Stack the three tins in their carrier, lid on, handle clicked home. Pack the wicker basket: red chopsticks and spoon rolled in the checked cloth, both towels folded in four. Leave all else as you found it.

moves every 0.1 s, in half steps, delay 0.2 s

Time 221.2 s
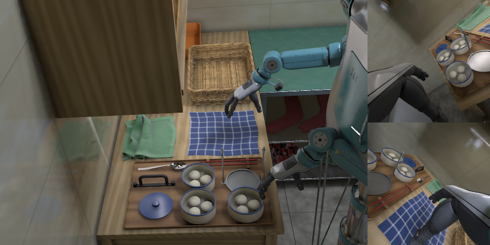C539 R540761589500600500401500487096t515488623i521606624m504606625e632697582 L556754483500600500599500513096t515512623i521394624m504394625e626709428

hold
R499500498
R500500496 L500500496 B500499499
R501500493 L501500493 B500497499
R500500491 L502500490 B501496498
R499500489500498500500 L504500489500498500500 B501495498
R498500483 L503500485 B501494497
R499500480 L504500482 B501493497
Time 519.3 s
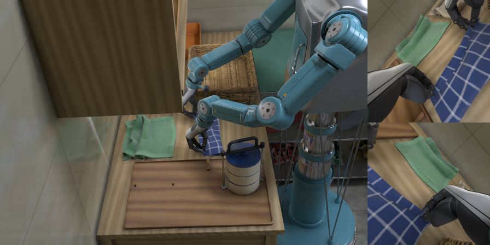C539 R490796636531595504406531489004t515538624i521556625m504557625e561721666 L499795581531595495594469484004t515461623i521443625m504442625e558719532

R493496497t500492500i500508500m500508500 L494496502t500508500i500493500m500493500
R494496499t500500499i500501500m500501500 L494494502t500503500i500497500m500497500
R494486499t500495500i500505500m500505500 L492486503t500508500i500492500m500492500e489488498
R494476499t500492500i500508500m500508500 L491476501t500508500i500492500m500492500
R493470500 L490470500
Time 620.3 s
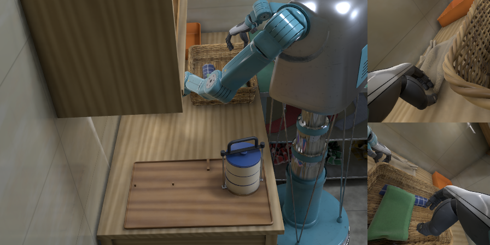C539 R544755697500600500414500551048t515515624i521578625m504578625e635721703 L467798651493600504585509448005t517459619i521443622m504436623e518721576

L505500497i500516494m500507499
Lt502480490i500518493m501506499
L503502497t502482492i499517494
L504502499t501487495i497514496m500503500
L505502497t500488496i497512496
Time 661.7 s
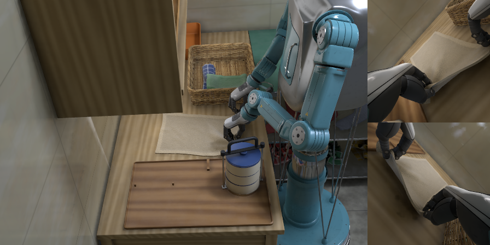C539 R542794632500600500400500492000t515547622i521557626m503556624e602732698 L533791585505600499598494484000t515456622i522445625m503446623e584731514

Rm501490495 L514512500
R504502502 L504506499500500503500
hold
hold
Ri499475487
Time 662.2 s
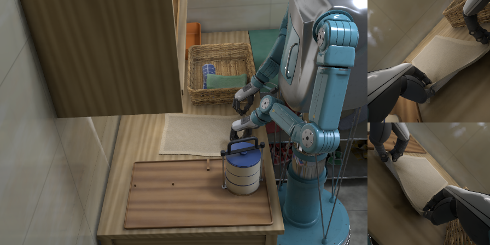C539 R545795632500600500400499492000t514547622i521557626m503556624e604731698 L537795585497600500599503483000t515456622i522445625m503446623e589731513

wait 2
L502498499t504472485i498521490m501509496
L506498498t502486494i499512495m501503499
L508500497t500504500i499500499m501496501
R500500500 L506502498t500509502i499497501m501495502
L506500498t499514502i499493501m501491502
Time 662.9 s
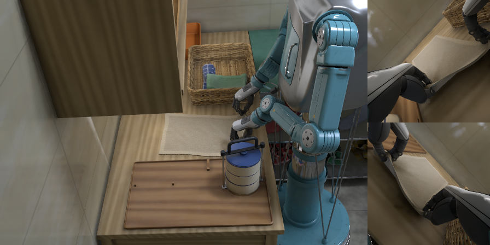C539 R545795633500600500400499492000t515547622i521557626m503556624e604731698 L538794585497600500599503483000t516456623i522444625m504445624e589731513

L507500500i500495501m501495501
L507500500t500509501i500493500m500494500
L507500500t500501500i500499500m500499500
L507500500t500504500i500495500m500495500e498496497
L507500500t500501500i500499500m500499500
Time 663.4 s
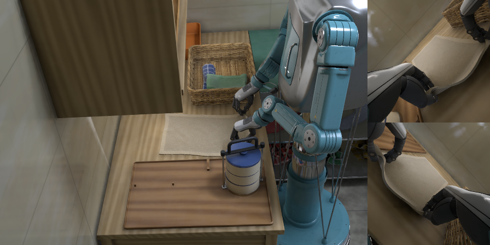C539 R545795633500600500400500492000t515547622i521557626m503556624e604731698 L539794584497600500599503483020t515471625i521436626m504436626e590731512

L504500499t500506500i500494500m500494500
L507500500t500501500i500499500m500499500
L507500500t500506500i500494500m500494500
L506500498t500501500i500499500m500499500
L506500498t500506500i500494500m500494500
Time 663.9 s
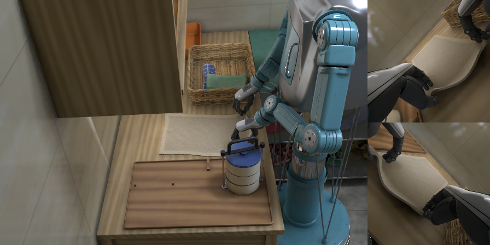C539 R545795633500600500400500492000t515547622i521557626m503556624e604731698 L541794584497600500599503483028t515475625i521432626m504432626e591731512

L506500498t500501500i500499500m500499500
L507500500t500506500i500494500m500494500
L506500498t500506500i500494500m500494500
L504498492501498502500
L501498484501494504500
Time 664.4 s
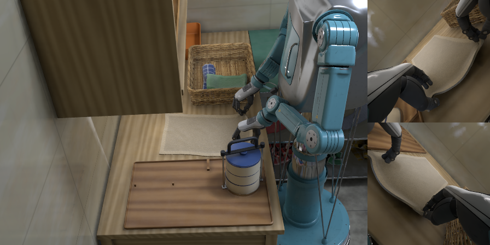C539 R545795632500600500400500492000t515547622i521557626m503556624e604731698 L543794584497600500599503483042t515481625i521425626m504425626e592731511

L500498480501494504500
L502498479501494504500
L502496479501494504500
L502496482501494504500
L500498490
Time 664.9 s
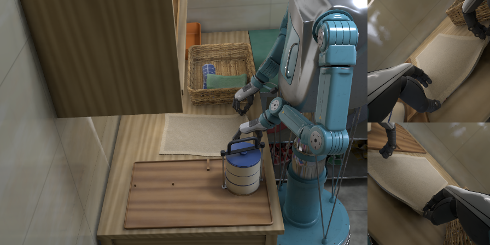C539 R545795632500600500400500492000t515547622i521557626m503556624e604731698 L543794579493600501599507489047t515484625i521422626m504422626e595729508

hold
hold
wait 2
L506506498
L513510498
L518514497
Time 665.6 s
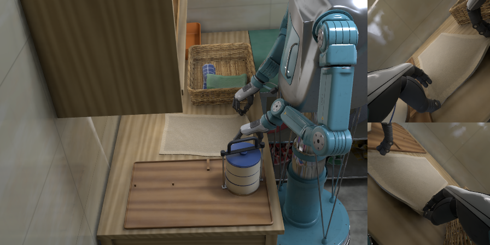C539 R545795633500600500400500492000t515547622i521557626m503556624e604731698 L543794577492600501599508490047t515484625i521422626m504422626e596729507

L515514497501500502500
L509512499
L503512500
L500512500
L500510500
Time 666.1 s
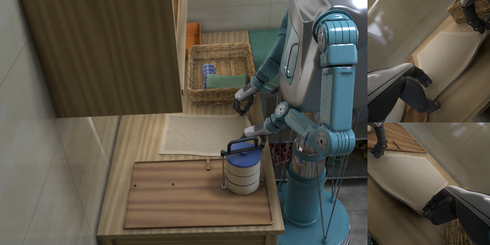C539 R545795632500600500400500492000t515547622i521557626m503556624e604731698 L546797577491600501599509490047t515484625i521422626m504422626e598729507

L502508499
Lt501499500i500502500m500502500
L499508498498498501500t501499500
Lt501497500i500503499m500503499
L499508498500500503500t501492499i500505499
Lt502483497i500509498m500505498
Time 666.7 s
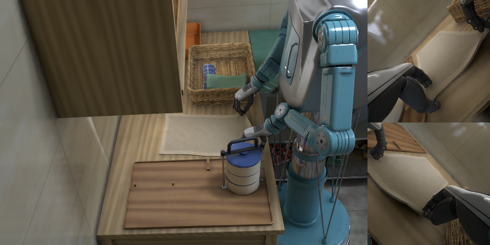C539 R545795633499600500400499492000t515547622i521557626m503556624e604731698 L546798577491600501599509491045t514484624i521424626m504424626e598729508

L497508500499500506500t503472494i500515497m500508498
Lt503471492i499516496m500509498
Lt503476492i499516496m500510498
L499500498500500503500t501488496m500508499
Lt500496500i500507499m500505500
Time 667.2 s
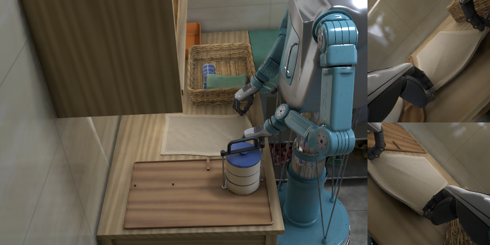C539 R545795633500600500400500492000t515547622i521557626m503556624e604731698 L546799577489599501599511490004t517456618i520440622m504434623e599730508

L499502498502500503500t500499501i500505500m500502501
L500502500501500504500t500503502i500502500m500499501
Lt499510504i500498501m500498502e494500499
L497502500500500503500t499513504i501494502m500497502
L497502500501500504500t499511503i501496502m500499502
